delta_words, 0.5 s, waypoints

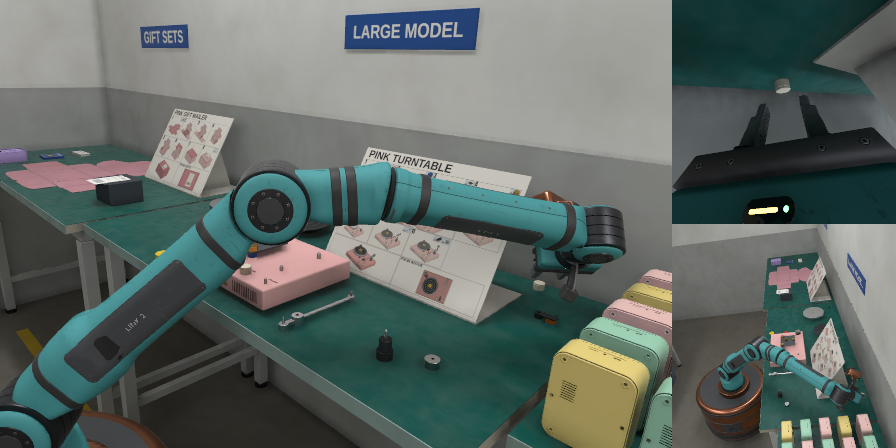R 461 406 980, 4 64 76, -100 -1 6, 42. Base. Camera 460, 1 30 95, 100 -3 0

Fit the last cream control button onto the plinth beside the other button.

R right 1 down 36 away 30 tipaway 0 close 5 B500500500
